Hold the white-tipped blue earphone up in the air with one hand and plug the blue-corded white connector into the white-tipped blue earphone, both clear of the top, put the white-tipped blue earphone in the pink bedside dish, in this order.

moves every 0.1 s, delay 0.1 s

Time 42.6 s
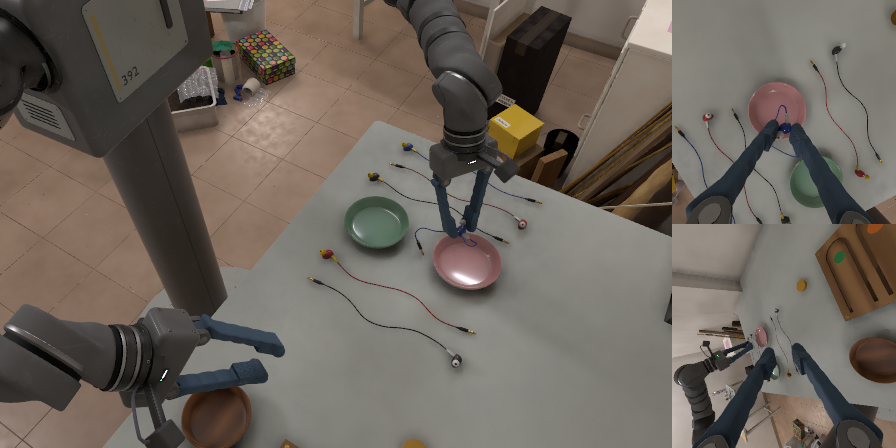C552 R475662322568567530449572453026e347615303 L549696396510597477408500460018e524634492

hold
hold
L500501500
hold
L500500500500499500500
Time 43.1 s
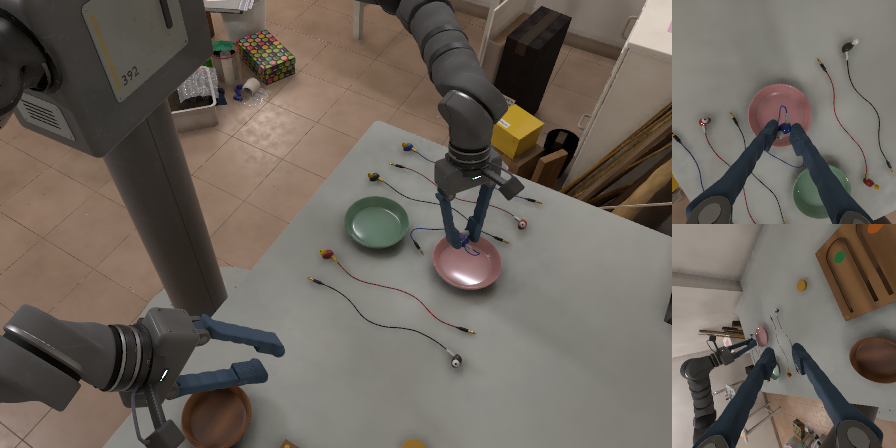C552 R475662322568567531450573453026e347615303 L551701395510597480408501460018e523635488

L500500500
hold
hold
hold
L500503500501500500500
L501506499502500501500
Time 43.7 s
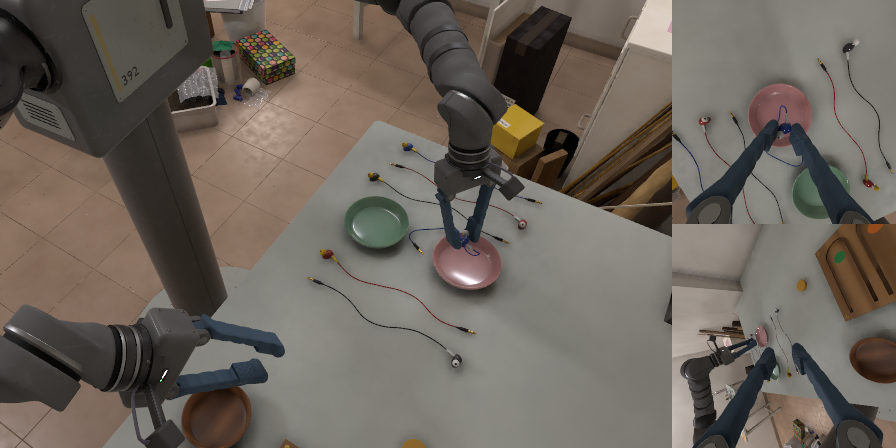C552 R475662322568567531450573453026e347614303 L551701395510597480409501459018e523635488

L502512498503500502500
L503517497504500502500
L504521497505500502500
L505524497506500503500
L505524496506500503500
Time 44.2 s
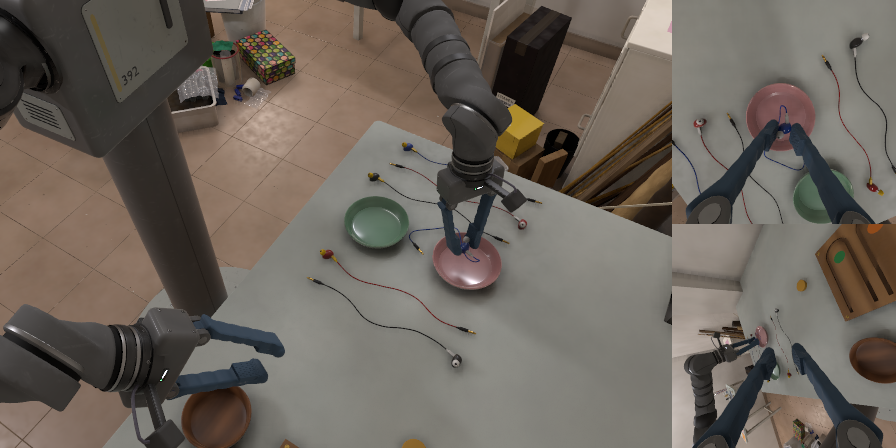C552 R475662322568567530449572453026e347615303 L551705394508598483409500459018e523636484

L504523497506500503500
L503519497
L503514498503500501510
hold
hold
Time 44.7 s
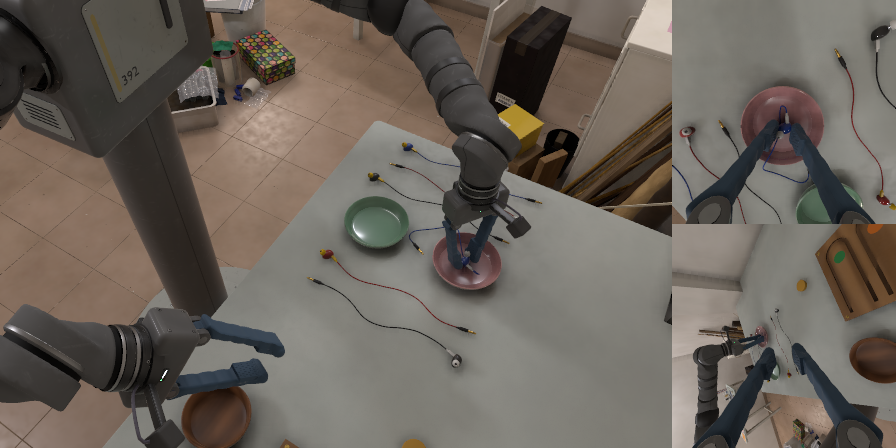C552 R475662322568567530449572453026e347615303 L553714393504600491409500460018e520638476

L500501500501500500500
hold
hold
hold
hold
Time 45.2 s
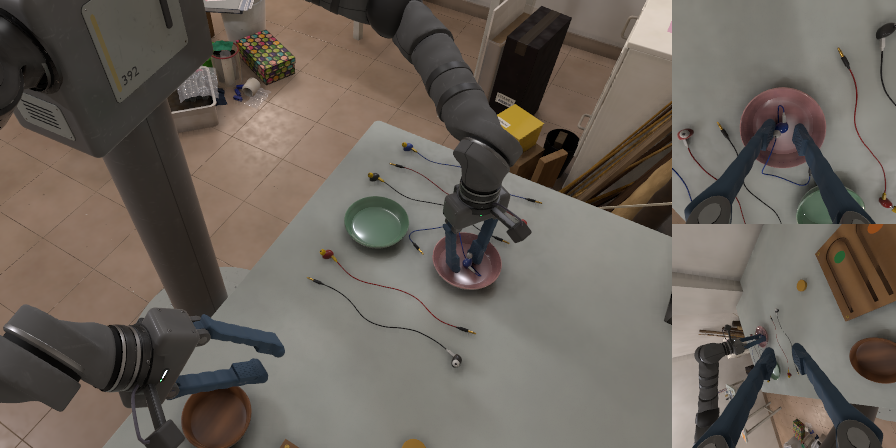C552 R475662322568567531450573453026e347615303 L553715393503600492409500460028e520638474

hold
L500495501
L499488502e502498506
L498476505497500499500
L496465509493500497500
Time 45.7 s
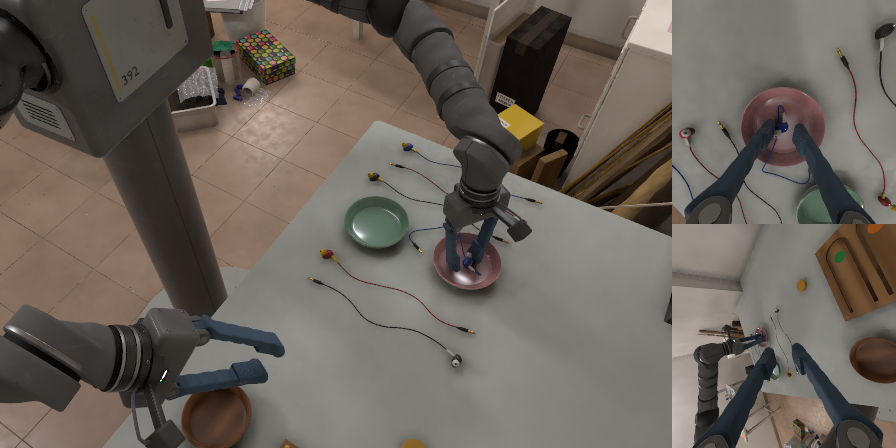C552 R475662322568567531450573453026e347614303 L553713393504600492409500460028e520637475

L494452517486500494500
L491443523479500491500
L489437528472500489500
L487436530469500487500
L488443527472500489500
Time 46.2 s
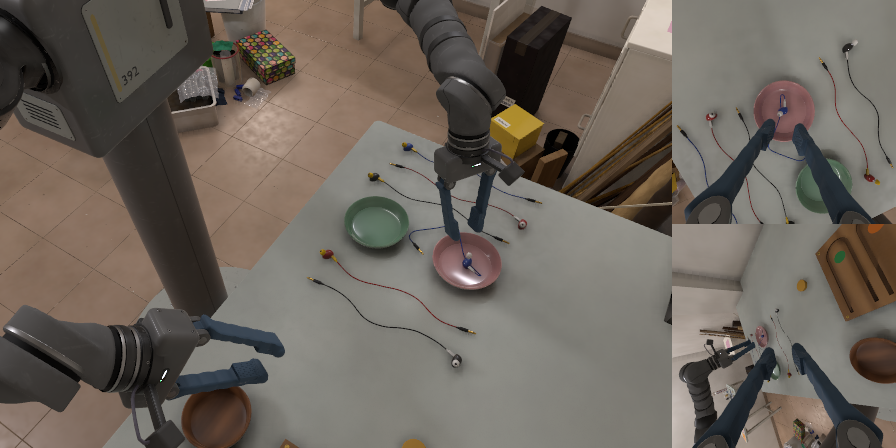C552 R475662322568567531450573453026e347614303 L551696399512595473409501460028e524636498

L490455521478501491500
L494472513
L496486507493501497500
L499494502497500499500
hold
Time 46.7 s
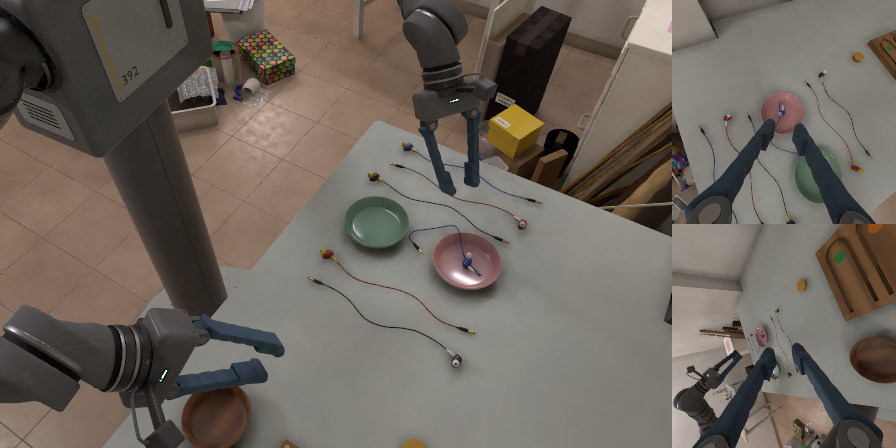C552 R475662322568567531450573453026e347614303 L547679407523582448408500460028e519638522

L500499500
hold
hold
hold
hold
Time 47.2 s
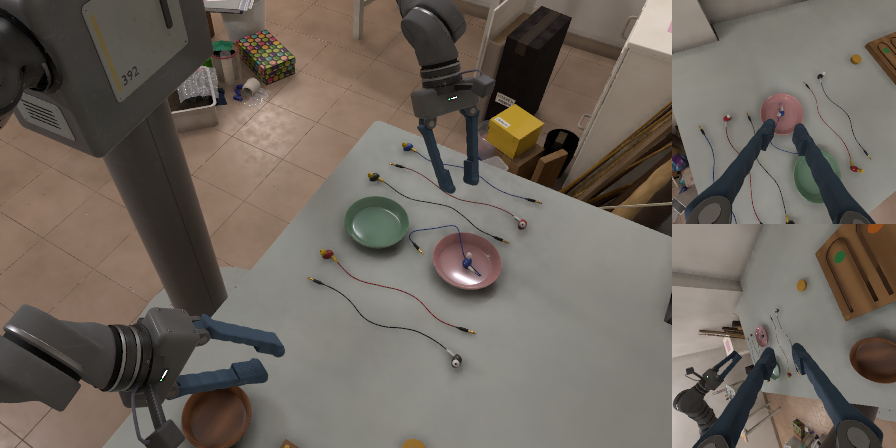C552 R475662322568567531450573453026e347615303 L547679407523582447408500460028e519638522

hold
hold
hold
hold
hold
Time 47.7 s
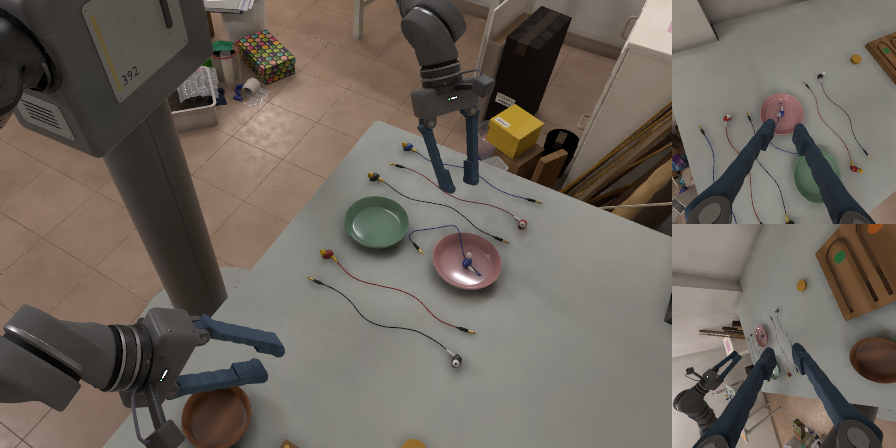C552 R475662322568567531450573453026e347615303 L547679407523582447408500460028e519638522

done
